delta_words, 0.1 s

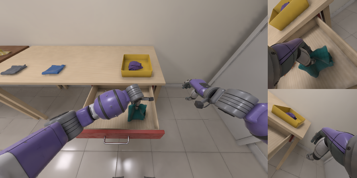R 285 374 312, 0 94 34, 0 -34 94, 49, tips 15 14 124, 21 79 125, 4 79 125, -13 80 122. L 18 531 314, 0 97 -24, 0 -24 -97, 2, tips 15 -39 123, 20 -55 125, 4 -57 124, -13 -53 121. Base. Head 0 48. Camera 1291, 0 74 67, 100 0 0

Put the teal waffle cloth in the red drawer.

R open 1t500500500i500499500m500499500r500500500 L left 1 down 7 away 17 tipaway 0 close 2t500495498i500503499m500500500r500500500
